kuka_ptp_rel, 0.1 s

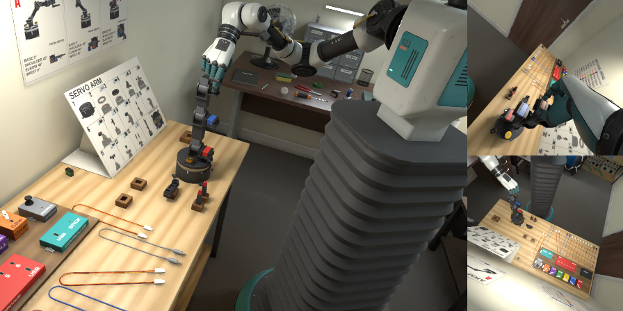R joints 14 49 119 78 -85 -32, 435 -287 345, 9 3 -100, 48 87 7, 8, tips 16 30 124, 16 63 125, 7 45 63, -10 43 56, -22 42 51. Torso joints 450. Base. Camera 685 666 758, -29 -79 -55, -96 23 17

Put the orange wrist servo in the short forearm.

PTP_REL {A1 -0.05, A2 -0.03, A3 -0.08, A4 -0.03, A5 0.04, A6 -0.10}
GRIP(0.0)
